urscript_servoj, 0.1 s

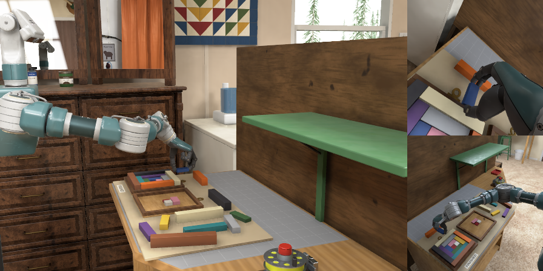R joints 77 12 -86 80 42 -73 69, 636 96 76, 1 0 -100, 100 7 1, 47, tips 15 15 124, 24 76 125, 7 77 126, -10 41 57, -21 41 52. Torso joints 659. Base. Camera 198 -1480 517, 31 93 -19, 95 -32 -1
servoj([1.3383, 0.2046, -1.5010, 1.3889, 0.7388, -1.2753, 1.2054])
rq_move(131)
set_thumb([0.015, 0.015, 0.124])
set_index([0.024, 0.076, 0.125])
set_middle([0.007, 0.077, 0.126])
set_ring([-0.010, 0.041, 0.057])
set_little([-0.021, 0.041, 0.052])
set_torso([0.659])
set_base([0.000, 0.000, 0.0000])

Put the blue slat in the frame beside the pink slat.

servoj([1.3198, 0.3584, -1.4960, 1.5908, 0.7227, -1.3221, 1.2562])
rq_move(172)
set_thumb([0.016, 0.026, 0.123])
set_index([0.023, 0.070, 0.125])
set_middle([0.006, 0.071, 0.124])
set_ring([-0.010, 0.042, 0.057])
set_little([-0.021, 0.042, 0.051])
set_base([0.000, 0.000, 0.0001])
